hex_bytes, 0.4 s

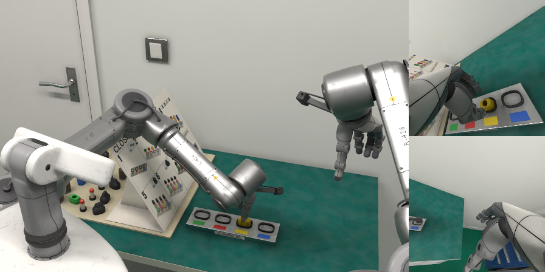R 309 551 841, 0 100 0, 68 0 73, 104, tips 9 -10 133, 25 112 135, 7 113 135, -11 113 131. L 117 893 1095, -5 100 3, 0 3 -100, 36, tips 14 -23 134, 26 -76 135, 7 -76 135, -11 -45 65. Base. Camera 959, 0 50 86, 100 0 0

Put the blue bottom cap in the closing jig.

8007FC7FE8008008000008008008008008008008008008008008008007AE7CF3C4800800800A5E8067DF80B80081180A80080080080180282B800800800
